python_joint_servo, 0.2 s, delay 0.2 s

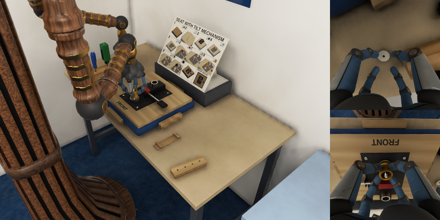R joints -31 1 -8 102 0 -99 -6, 451 62 921, 5 3 -100, 70 71 6, 36, tips 0 -26 178, 29 1 179, 1 29 179, -26 0 179. L joints 68 46 -100 76 47 -74 44, 617 423 854, 0 0 -100, -90 -43 0, 57, tips 0 38 179, 38 0 179, 0 -38 179, -38 0 179. Torso joints 623. Base. Camera -158 -1012 1772, 47 62 -62, 79 -61 -2
right.servo_j([-0.549, 0.011, -0.140, 1.782, -0.002, -1.731, -0.103])
right.gripper.move(0.036)
right.move_thumb(0.000, -0.026, 0.178)
right.move_index(0.029, 0.001, 0.179)
right.move_middle(0.001, 0.029, 0.179)
right.move_ring(-0.026, 0.000, 0.179)
left.servo_j([1.183, 0.797, -1.741, 1.332, 0.819, -1.284, 0.773])
left.gripper.move(0.057)
left.move_thumb(0.000, 0.038, 0.179)
left.move_index(0.038, 0.000, 0.179)
left.move_middle(0.000, -0.038, 0.179)
left.move_ring(-0.038, 0.000, 0.179)
torso.move(0.623)
base.move(0.000, 0.000, 0.000)

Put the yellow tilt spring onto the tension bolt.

right.servo_j([-0.533, -0.015, -0.127, 1.781, 0.034, -1.668, -0.125])
right.gripper.move(0.021)
right.move_thumb(0.000, -0.024, 0.177)
right.move_index(0.022, 0.002, 0.175)
right.move_middle(0.002, 0.022, 0.176)
right.move_ring(-0.020, 0.001, 0.176)
left.servo_j([1.182, 0.797, -1.741, 1.331, 0.820, -1.283, 0.772])
left.move_index(0.037, 0.000, 0.179)
left.move_middle(0.000, -0.039, 0.180)
